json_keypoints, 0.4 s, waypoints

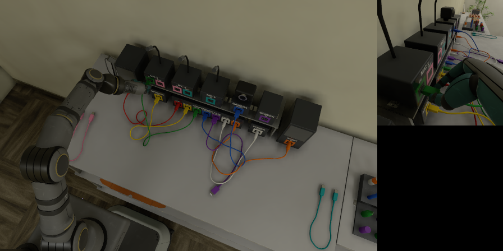R 627 19 148, 66 -1 -75, -7 -100 -5, 2, tips 12 28 104, 13 49 105, 6 38 53. Base. Camera 165 -349 1000, 39 17 -91, 37 -93 -1
{"arm": {"points": [548.1, 20.4, 239.0, 627.7, 30.3, 149.0, 626.2, 8.1, 148.0], "thumb": [11.7, 28.3, 104.2], "index": [13.1, 48.9, 105.2], "middle": [5.8, 37.6, 52.8]}, "base": [0.0, 0.0, 0.000]}

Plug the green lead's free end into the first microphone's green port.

{"arm": {"points": [549.0, 19.7, 238.6, 629.0, 32.1, 149.1, 627.5, 6.1, 147.9], "thumb": [10.7, 26.4, 104.2], "index": [13.0, 52.0, 105.5], "middle": [5.7, 37.5, 52.9]}, "base": [0.1, 0.1, 0.000]}
